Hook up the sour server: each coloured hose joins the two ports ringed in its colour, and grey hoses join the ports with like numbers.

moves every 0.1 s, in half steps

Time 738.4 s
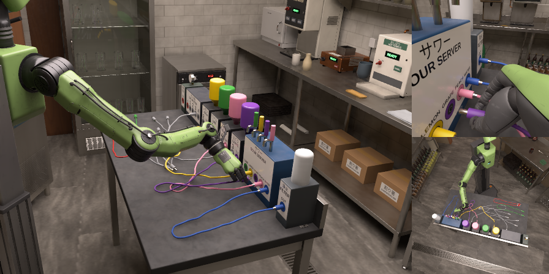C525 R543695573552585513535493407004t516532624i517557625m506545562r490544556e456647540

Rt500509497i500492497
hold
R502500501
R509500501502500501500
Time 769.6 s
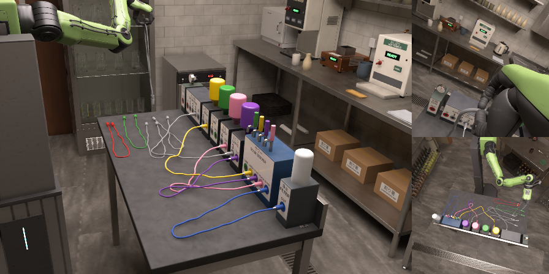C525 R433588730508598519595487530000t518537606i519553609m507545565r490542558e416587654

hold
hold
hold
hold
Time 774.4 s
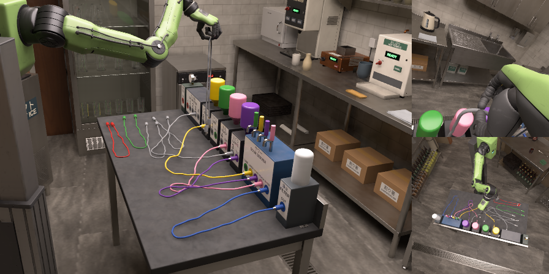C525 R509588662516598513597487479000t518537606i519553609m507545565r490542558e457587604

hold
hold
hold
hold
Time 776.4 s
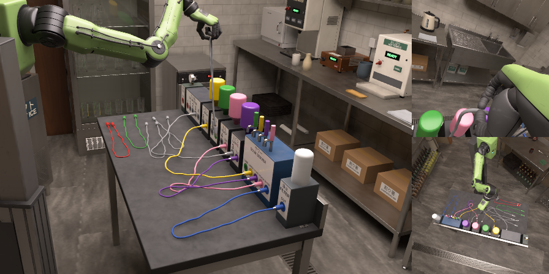C525 R509588662516598513597487479000t518537606i519553609m507545565r490542558e457587604

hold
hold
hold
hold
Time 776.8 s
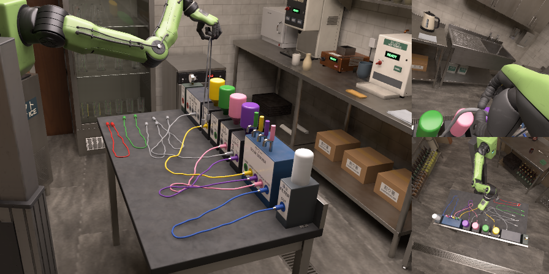C525 R509588662516598513597487479000t518537606i519553609m507545565r490542558e457587604

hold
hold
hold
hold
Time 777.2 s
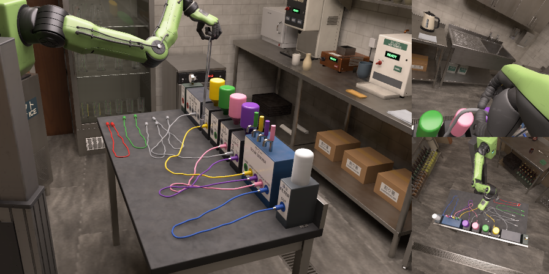C525 R509588662516598513597487479000t518537606i519553609m507545565r490542558e457587604

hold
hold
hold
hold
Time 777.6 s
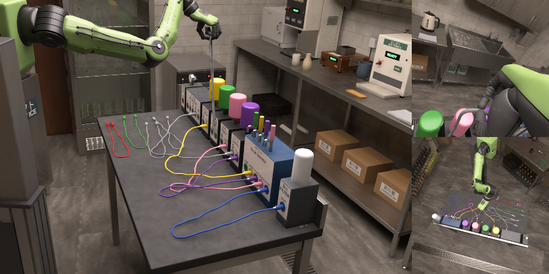C525 R509588662516598513597487479000t518537606i519553609m507545565r490542558e457587604

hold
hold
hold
R497524498492498502500
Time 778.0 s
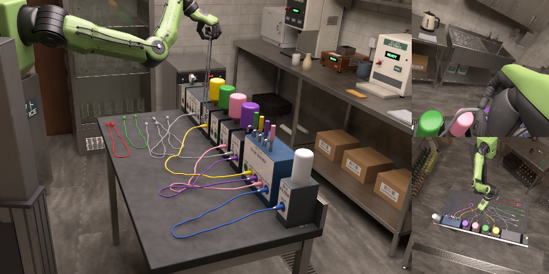C525 R509588662516598513597487479000t518537606i519553609m507545565r490542558e457587604

R493552493483496503500
R488572489476492503500
R483580486471488500500
R474568485473482494500
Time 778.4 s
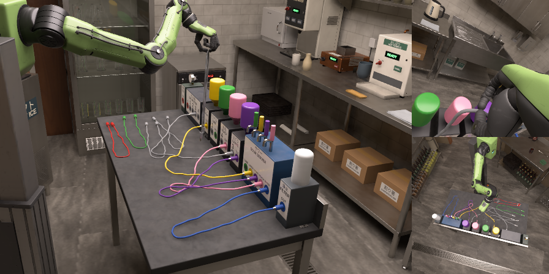C525 R507602659514599497598485488000t518537606i519553609m507545565r490542558e456594601

R462550485477478487500t500503499i500496498
R450542481483476482500m500500501r500500501
R439544479487474480500i500497498m500499502
R432552476492476483500r500500502
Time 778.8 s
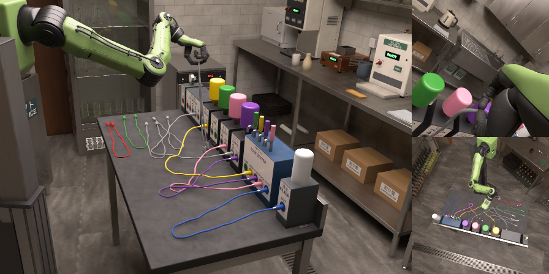C525 R497613655529595487596472508000t518537607i519553609m507544565r490542558e456602590

R427558473499480487500m500500502
R425562472504486493500i501496497
R428564471509490501500t500504498
R431566474510494507500i501495497m500500499r500500499
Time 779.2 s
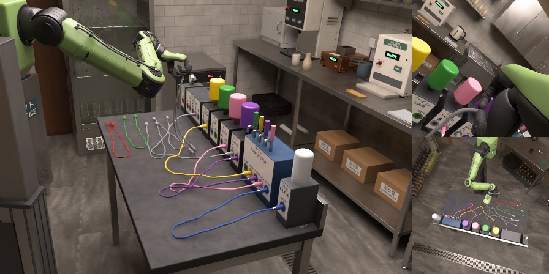C525 R482626649536593493592466519000t518537606i519554609m507544567r490542560e456607576

R433566475511498512500
R434568476511502517500m500500498r500500498
R436570474508506520500
R437570475507506522500i501496498
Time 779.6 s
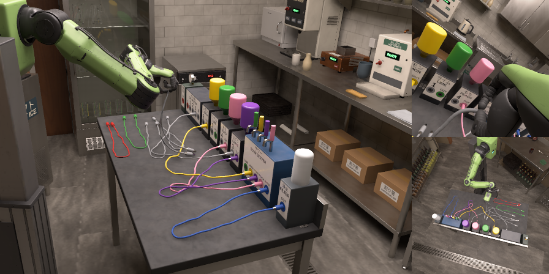C525 R469639644528596500595473517000t518537606i519553609m507544566r490542558e452614568

R439572476507506522500t500503499m500500501r500500501
R442574476506508523500m500500502r500500502
R442576476503510524500
R443578477501512524500
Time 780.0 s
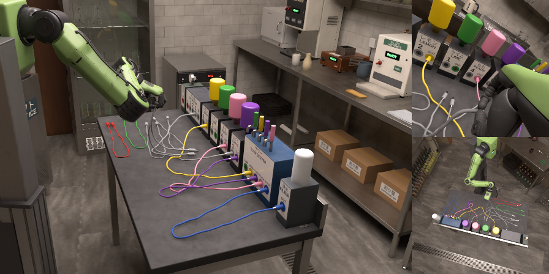C525 R454657638509599504599490509000t518537607i519553609m507544567r490542559e443624562

R444578480499512523500m500500501r500499501
R444578480497514522500
R445578478496516524500
R447578479496516521500
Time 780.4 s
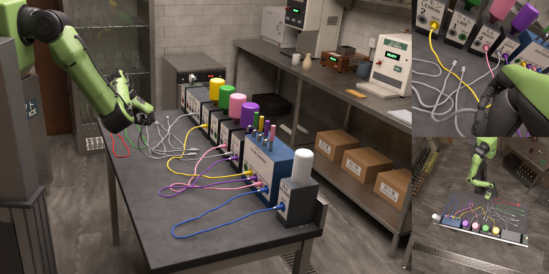C525 R441675633492600503600508498000t518537607i519553609m507544568r490541560e431633559

R446578481496516521500
R442578479496514521500
R443574477495514518500
R448568477496512517500
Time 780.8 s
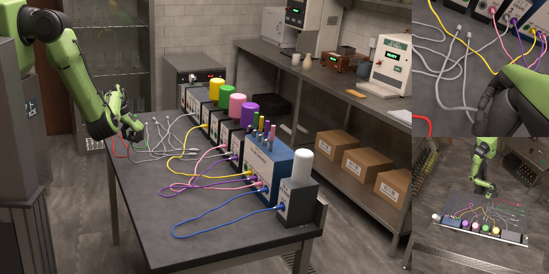C525 R428691628477597501596523487000t518537607i519553609m507544568r490541560e419639556

R454564482497510515500
R464554486499508512500
R475540491500508507500
R486520496
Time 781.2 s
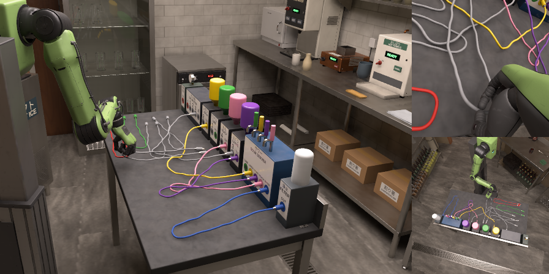C525 R420703625469595502593531480000t518536607i519553609m507544568r490541560e411642554

R496506499
R500500500500500500500
hold
hold
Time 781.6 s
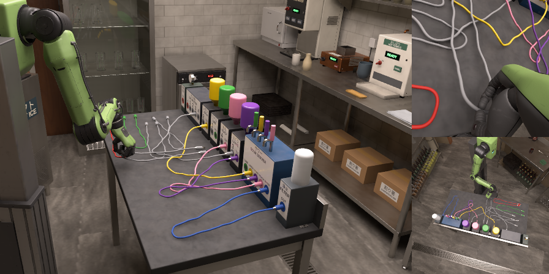C525 R420704625468595502593532479000t518536607i519553609m507544568r490541560e411642554

Rt500501499i500500498m500500501r500500501
Rt499492502i498510500m500499503r500500503
Rt498483502i497520499m499500505r500499505
Rt497482500i497521499m499500505r500499505
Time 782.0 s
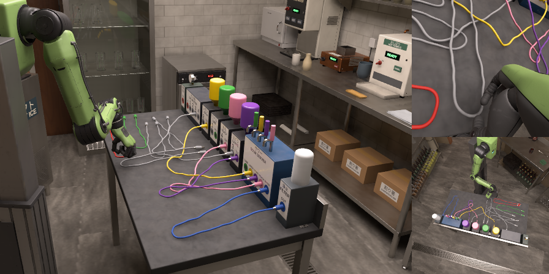C525 R420704625468595502593532479016t516525609i517568608m506544572r490540564e411642554

Rt498488499
Rt500495498m500500502r500500501
hold
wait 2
R497496501t500499500
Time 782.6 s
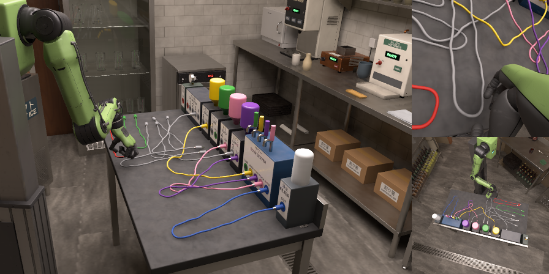C525 R420704625468595502593531479028t516517606i516577607m506544574r490540566e411642554

R499480502501498498500
R501458503502498497500
R502440501506498494500
R500432500507498493500
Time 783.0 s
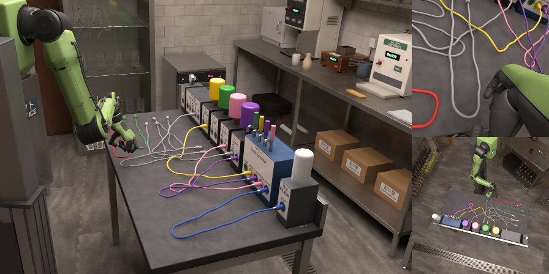C525 R420695625471595504594530481029t516516607i516577607m506544574r490540566e413641553

R498430499509498494500
R497434498509496494500
R498448496508496496500
R498462496505498496500
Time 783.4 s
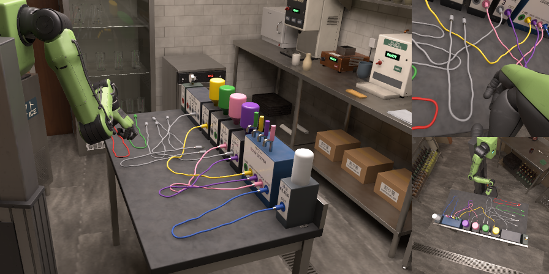C525 R420683625474596509595527485029t516516607i516577607m506544574r490540566e417639550

R497478498503498499500
hold
R499500502500500500500
hold
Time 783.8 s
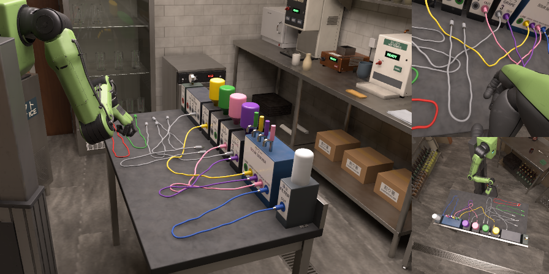C525 R419679625475596511595526486029t516516607i516577607m506544574r490540566e418638550

R500500500
hold
Rt501500501i500501502
Rt502496508i499507510
Rt501487515i498517516
Rt500477515i499522513
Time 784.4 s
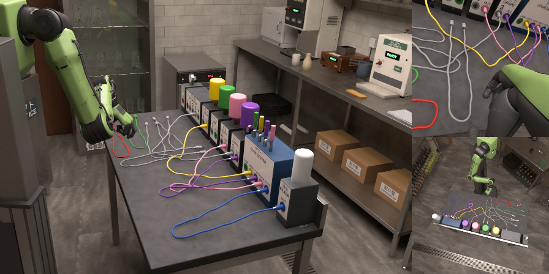C525 R419679625475596511595526486039t518511616i514587619m506544574r490540566e418638550

Rt498477508i501515506
Rt499487501i502509500
Rt499494498i501504499
Rt499498499
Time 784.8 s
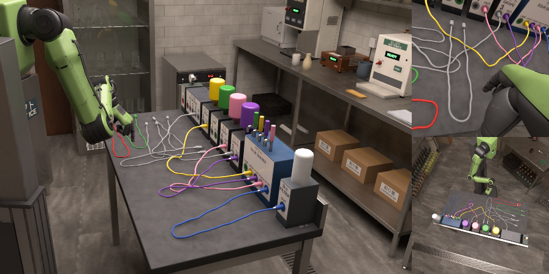C525 R419679625475596511595526486070t516489623i516605624m506544574r490540566e418638550

hold
hold
hold
R520494499503506495500t500514502i500486502
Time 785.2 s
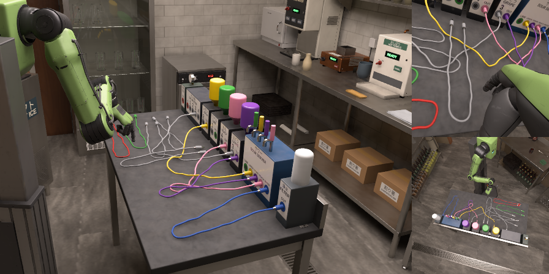C525 R419679625475596511595526486072t515488623i515606624m506544574r490540566e418638550

R542486499506514487500t500518502i500482502
R560480496508518484500t500516501i500485501
R570476496509520479500t500511500i500489500
R576470498512522479500t500512500i500489500
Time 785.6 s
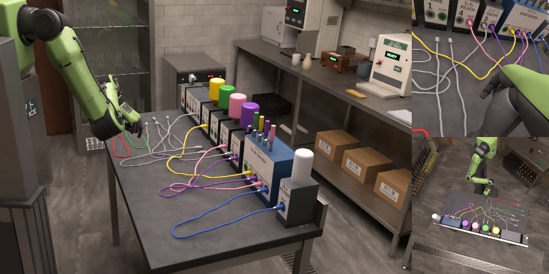C525 R432675624488598519596516475043t515507625i515586626m506544574r490540566e427633549

R578468499513524477500t500513500i500489500
R577466500513524477500t500511500i500488500
R577464500514522476500t500509500i500495500
R575462499515522477500t500502500i500495500
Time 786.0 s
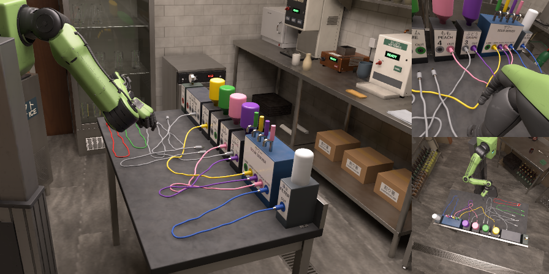C525 R449668625510595529592503460022t515521625i516573626m506544574r490540566e440624550

R574460501515522477500t500503500i499497500
R573458503515520477500t500502499i500495499m500500499
R572456504515520477500t500507498i500492498m500500497r500500497
R570456503515520477500t500501500i500499500m500500501r500501500
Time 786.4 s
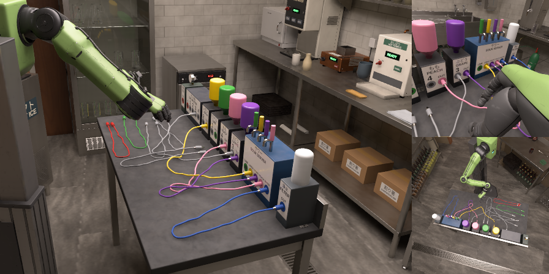C525 R466658625531588537584493445015t515525624i516567625m506544573r490540565e450614552

R565456503517518478500m500500501r500500501
R557460501516514479500
R545466504513512484500
R525480502507508490500
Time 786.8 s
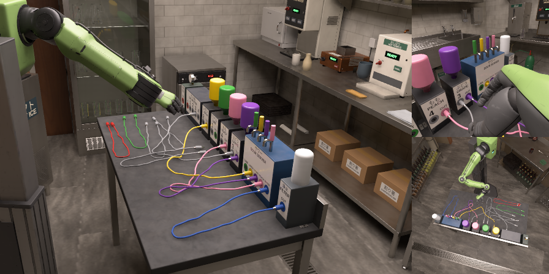C525 R479650626548577542575488435017t515524624i515569625m506543574r490540566e457606554

hold
hold
hold
hold
R500500500
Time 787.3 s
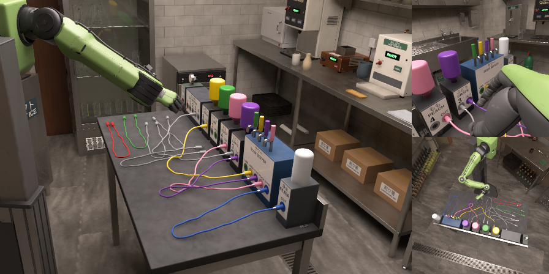C525 R480649626550576542574488434017t515524624i515569625m506543574r490540566e457605554

hold
R498502499500500500500
hold
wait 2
B504500503
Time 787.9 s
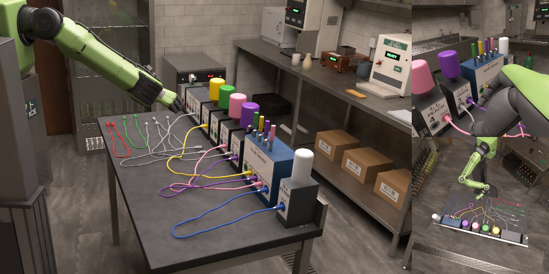C525 R480649626549576542574488434017t515524624i515569625m506543574r490540566e457605554

B517500510
R499500504 B531501519
B537501523
B532501520
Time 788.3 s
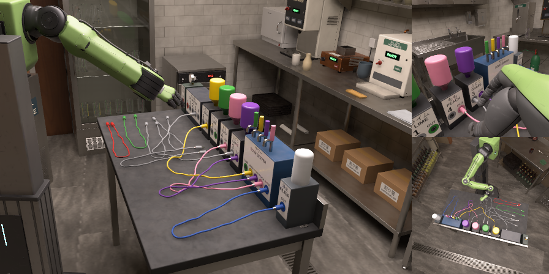C525 R477649639547576544577488437017t515524624i515569625m506543574r490540566e457605571

B518500510
hold
hold
hold
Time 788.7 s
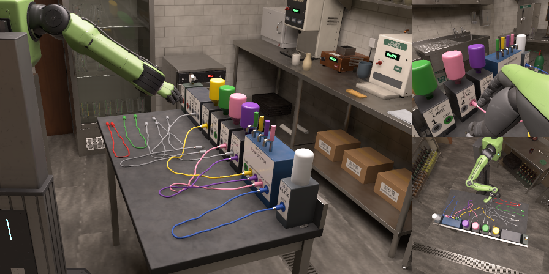C525 R475649650547576545578488439017t515524624i515569625m506543574r490540566e457605578

hold
hold
hold
hold
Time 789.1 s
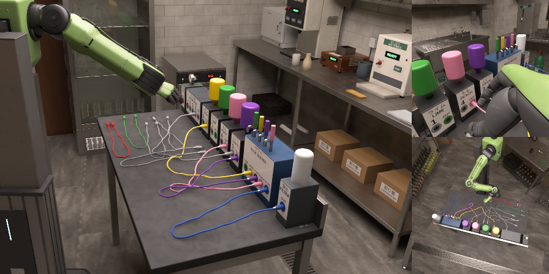C525 R475649652546577545578488439017t515524624i515569625m506543574r490540566e457605577

hold
hold
hold
R499506504
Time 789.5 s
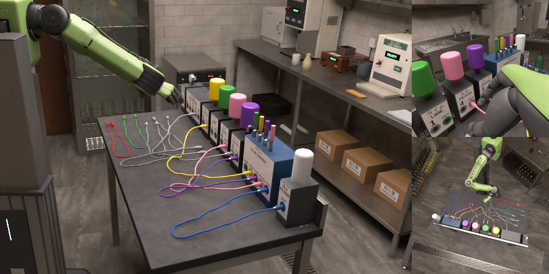C525 R475649651546576545578488439017t515524624i515569625m506543574r490540566e457605577

R499516502e500516500
R499528497e500530500
R498540499e500540500
R499550502e498546499
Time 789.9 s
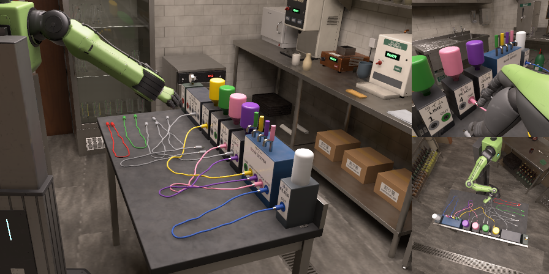C525 R475655651546576545579488439017t515524624i515569625m506543574r490540566e457611577

R499556502e497550498
R499552502e498548499
R497546501e500544500
R497544501e500544500
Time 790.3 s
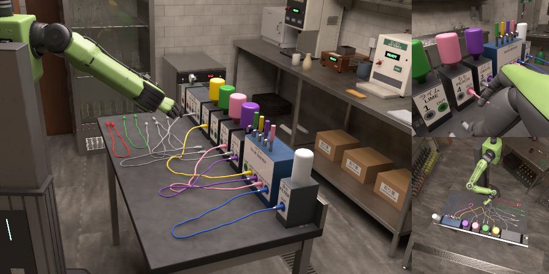C525 R475666651546577545579489439017t515524624i515569625m506543574r490540566e456621577

R499544502e500544500
R499544502e500544500
R499546502e500544500
R497546501e500544500
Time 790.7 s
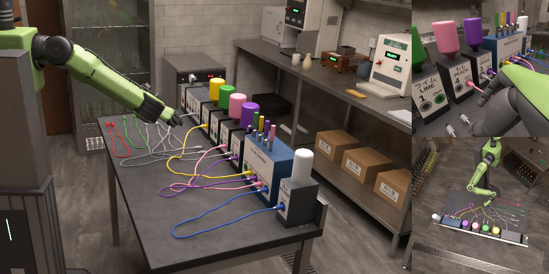C525 R475676651546577545579489439017t515524624i515569625m506543574r490540566e456631577

R497542501e500544500
R497534501e501542503
R499522502e502530504
hold
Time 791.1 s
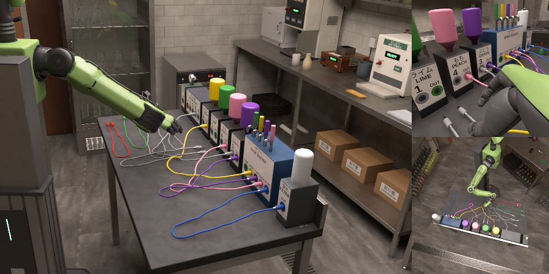C525 R475684651547576545578488439017t515524624i515569625m506543574r490540566e457640577

hold
hold
hold
hold
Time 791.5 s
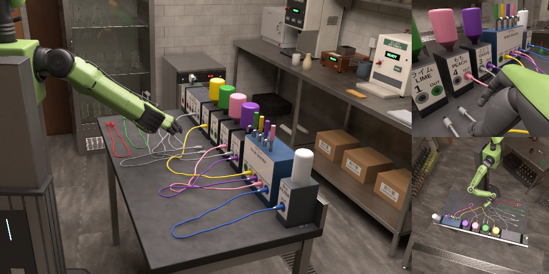C525 R475683651547576545578488439017t515524624i515569625m506543574r490540566e457640577

R517502504503508499500
R532502507507516497500
R543504507507522497500
R549508506507526497500
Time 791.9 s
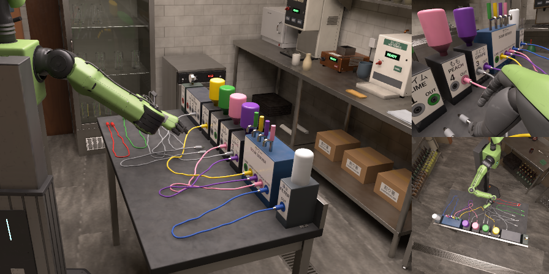C525 R483684652554574541570489429017t515524624i515569625m506543574r490540566e456642580

R548514503507530500500
R543522500506532502500
R535528497504530505500
R526534498502528508500
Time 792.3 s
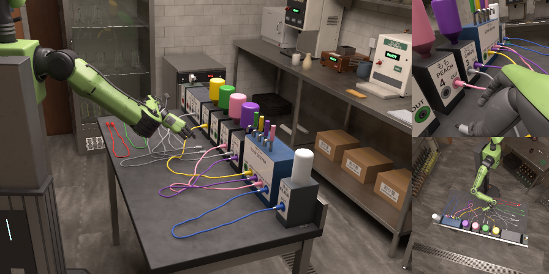C525 R492690651560574531552494415017t515524624i515569625m506543574r490540566e452647586

R514538497498526511500
R504536498497522512500
R496532499497516512500
R490526501496512509500
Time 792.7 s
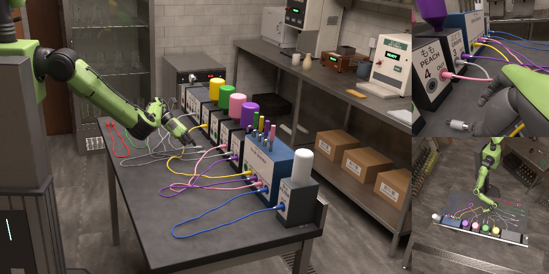C525 R492698651557580520538495408017t515524624i515569625m506543574r490540566e447653593

R493516500498506506500
hold
hold
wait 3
R502498501
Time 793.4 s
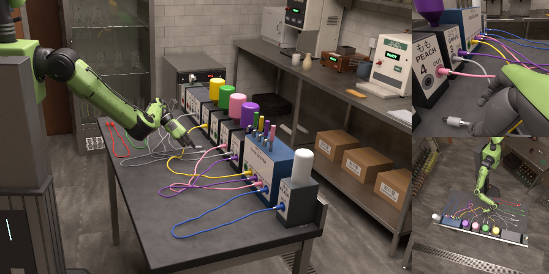C525 R492699651556581518537495407017t515524624i515569625m506543574r490540566e445655595

hold
hold
hold
R516496506
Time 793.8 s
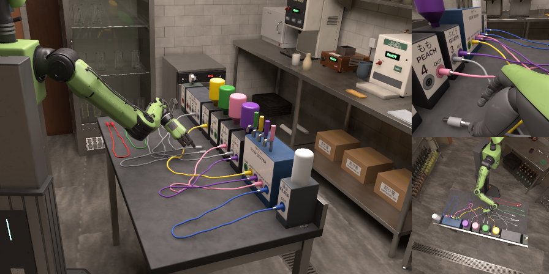C525 R492699651556581518537495407017t515524624i515569625m506543574r490540566e445655595

R532494514
R542494516499500502500
R547498517
R536514512501498503500
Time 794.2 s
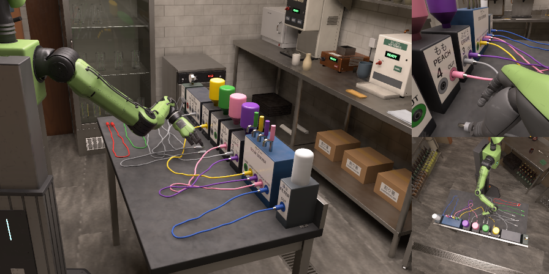C525 R502698655555581518537495407017t515524624i515569625m506543574r490540566e447652599

R520530506502498504500
R509536501504498505500
R504534501
R500532500503498502500
